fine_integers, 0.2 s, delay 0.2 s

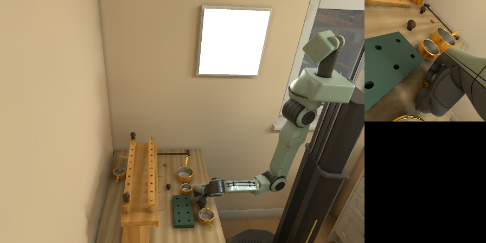R 486 33 -2, 0 0 -100, 41 -91 0, 12, tips 22 34 129, 23 78 130, 8 52 90, -13 49 80. Base. Camera 571 1096 1147, 3 -86 -51, -100 -7 5
48596,3322,-238,-30687,-6609,0,1193,2234,3420,12870,2329,7808,13001,766,5238,8987,-1340,4857,7980,0,0,0

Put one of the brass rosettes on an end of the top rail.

48533,3268,-369,-30658,-6598,47,722,2234,3577,12877,2447,7258,13103,761,5176,8992,-1342,4884,8002,7,0,-1
